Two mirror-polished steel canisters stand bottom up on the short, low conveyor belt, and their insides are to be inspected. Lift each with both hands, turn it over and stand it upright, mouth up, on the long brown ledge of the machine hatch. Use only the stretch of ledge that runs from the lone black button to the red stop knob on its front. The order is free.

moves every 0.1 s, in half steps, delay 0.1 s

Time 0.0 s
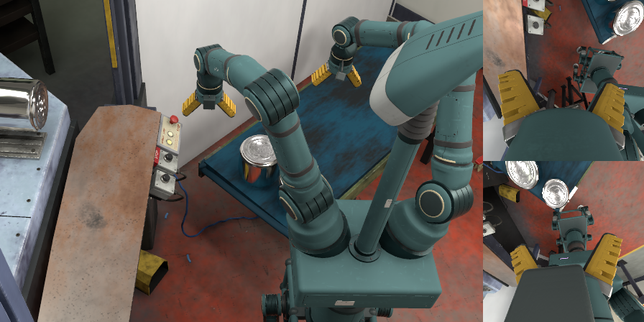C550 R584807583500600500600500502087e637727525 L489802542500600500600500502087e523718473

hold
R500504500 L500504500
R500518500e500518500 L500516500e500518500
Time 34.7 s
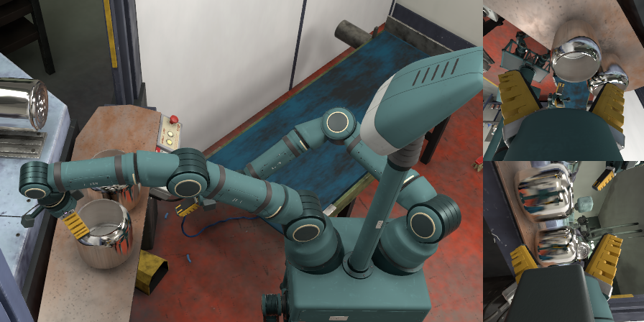C550 R468852503405499468501400500087e584812544 L408819463529594516451500587087e478775466

hold
hold
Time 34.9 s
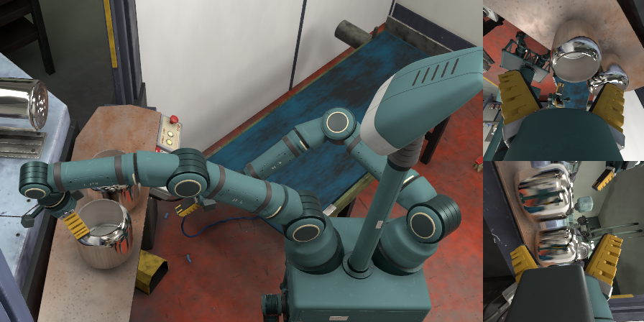C550 R468852503405499468501400500087e584812544 L408819463529594516451500587087e478775466

hold
hold
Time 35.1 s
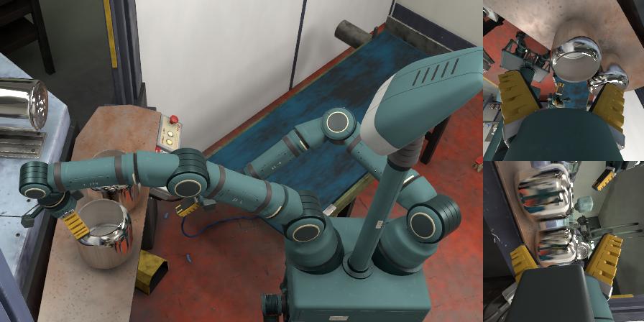C550 R468852503405499468501400500087e584812544 L408819463529594516451500587087e478775466

done
